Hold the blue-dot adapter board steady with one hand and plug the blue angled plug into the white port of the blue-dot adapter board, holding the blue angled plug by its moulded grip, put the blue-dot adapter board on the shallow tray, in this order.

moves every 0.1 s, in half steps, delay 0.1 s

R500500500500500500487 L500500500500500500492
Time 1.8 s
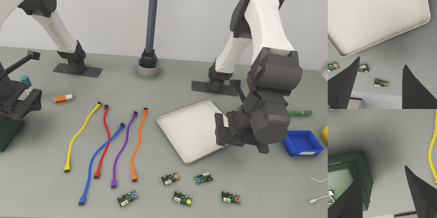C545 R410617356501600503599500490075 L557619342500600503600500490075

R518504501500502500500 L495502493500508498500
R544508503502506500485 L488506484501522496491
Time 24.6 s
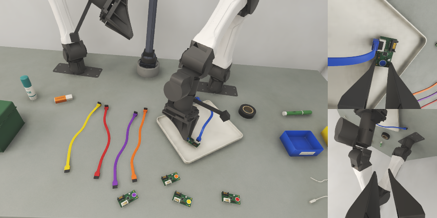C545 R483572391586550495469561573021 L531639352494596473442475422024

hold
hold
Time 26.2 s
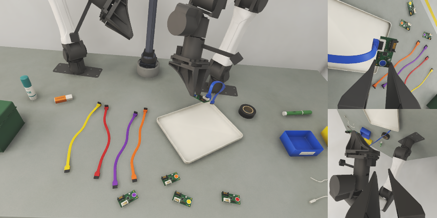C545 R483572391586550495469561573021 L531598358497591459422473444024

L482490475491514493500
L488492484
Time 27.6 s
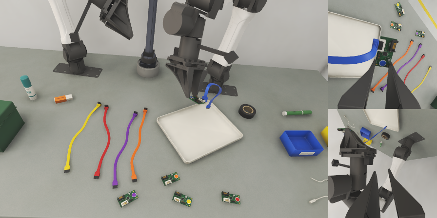C545 R483572391586550495469561573021 L528597354497589455417473452024

hold
hold
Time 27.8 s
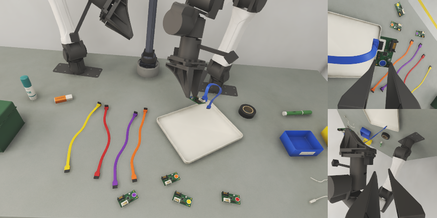C545 R483572391586550495469561573021 L528597354497589455417473452024

L498518502502504500500
L495540503506506503500
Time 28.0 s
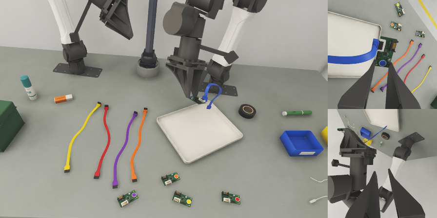C545 R483572391586550495469561573021 L528597354497589455417473452024

L491568509511508506500
L493584507515508510500
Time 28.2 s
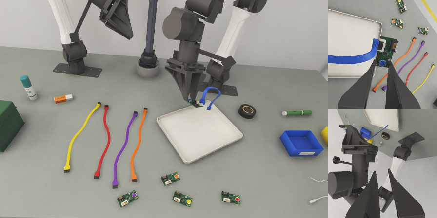C545 R483572391586550495469561573021 L527601355495591458416474453024

L495592507517508511500
L495594507519510511500
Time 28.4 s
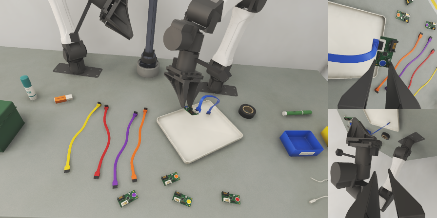C545 R483572391586550495469561573021 L526610356491593463415473454024

L491594507519510511500
L491596507517510509500
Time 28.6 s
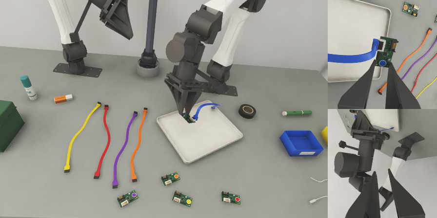C545 R483572391586550495469561573021 L526618356487594469415473455024

L493592507515508506500
L495582505513506506500
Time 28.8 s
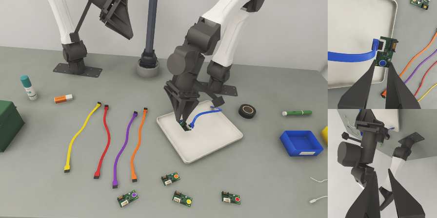C545 R483572391586550495469561573021 L525627357483595474414473456024

L496566501509504506500
L498548500
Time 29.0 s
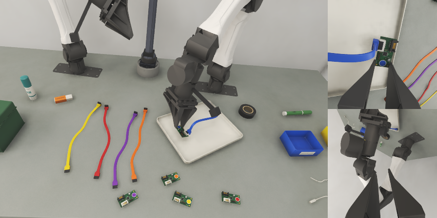C545 R483572391586550495469561573021 L524634357481596478414473456024

L498534500
L500526500
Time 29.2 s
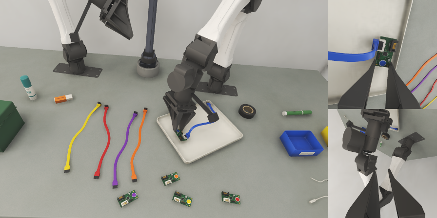C545 R483572391586550495469561573021 L524638357480596479414472457024

L502520500
L502516500
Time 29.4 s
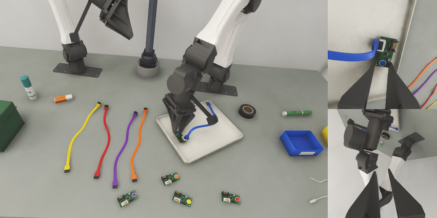C545 R483572391586550495469561573021 L524640357480596479414472457024

L502512500
hold
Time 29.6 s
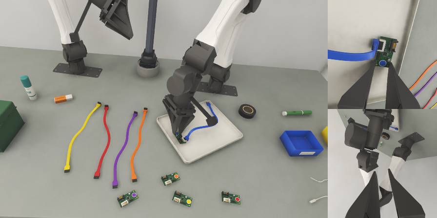C545 R483572391586550495469561573021 L524641357480596479414472457024

hold
hold
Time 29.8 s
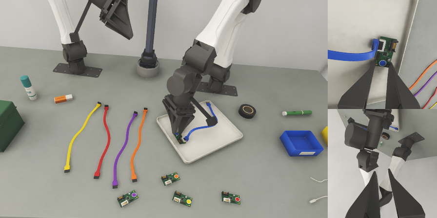C545 R483572391586550495469561573021 L524641357479596479414472457024

L500502500502500498504
L499498496502500498510
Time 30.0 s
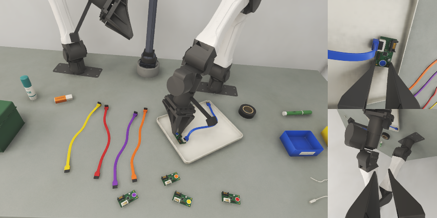C545 R483572391586550495469561573021 L523641357480596479414472457024

hold
L502502502
